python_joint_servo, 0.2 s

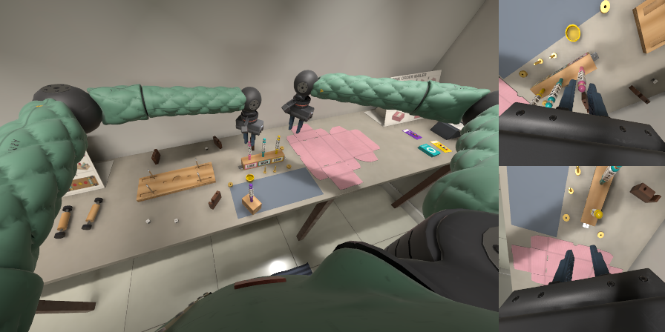R joints 85 70 -90 113 -94 86 104, 689 -424 205, 0 0 -100, 87 49 0, 31. L joints 90 8 -100 93 88 -80 -139, 703 -207 168, 1 0 -100, 69 72 1, 23. Torso joints 711. Base. Head -17 49. Camera 139 -30 686, 62 -19 -76, -30 -95 0
right.servo_j([1.477, 1.215, -1.573, 1.977, -1.647, 1.498, 1.820])
right.gripper.move(0.031)
left.servo_j([1.562, 0.145, -1.740, 1.625, 1.538, -1.398, -2.423])
left.gripper.move(0.023)
torso.move(0.711)
base.move(0.000, 0.000, 0.000)
head.move(-0.304, 0.852)

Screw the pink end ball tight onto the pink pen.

left.servo_j([1.559, 0.148, -1.738, 1.625, 1.540, -1.394, -1.951])
left.gripper.move(0.028)
torso.move(0.712)
head.move(-0.303, 0.852)
